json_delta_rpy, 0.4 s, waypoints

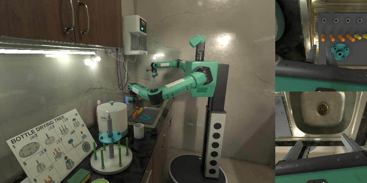R 477 -452 288, 0 1 -100, -1 -100 -1, 110. L 635 111 128, -1 0 -100, -35 -94 0, 26. Base. Camera 382 1402 609, 16 -96 -23, -99 -16 -2

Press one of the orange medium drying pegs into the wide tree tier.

{"right": {"position": {"x": -0.3, "y": 1.4, "z": 0.4}, "rotation": {"roll": -0.3, "pitch": 0.0, "yaw": 0.7}}, "left": {"position": {"x": 3.6, "y": -9.6, "z": -30.0}, "rotation": {"roll": -0.1, "pitch": -0.4, "yaw": 10.0}}, "base": {"forward": 0.1, "left": 0.3, "turn_left": 0.0}}
